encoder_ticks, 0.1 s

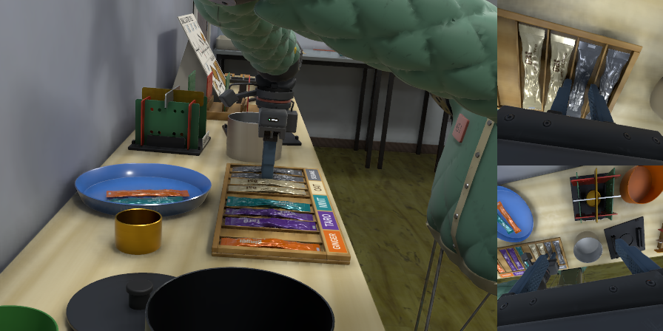R joints 138 57 -111 115 121 -98 55, 614 -293 309, 0 0 -100, 0 -100 0, 110. L joints 111 17 -104 127 -79 72 -77, 481 -110 25, 2 0 -100, -5 -100 0, 29. Torso joints 450. Camera 579 915 328, -6 -96 -28, -100 4 6
3622,2692,783,3351,3426,933,2676,110,3316,2236,865,3492,1150,2869,1174,29,450

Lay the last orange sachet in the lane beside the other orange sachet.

3622,2692,783,3351,3426,933,2676,110,3322,2239,874,3492,1161,2875,1170,29,450
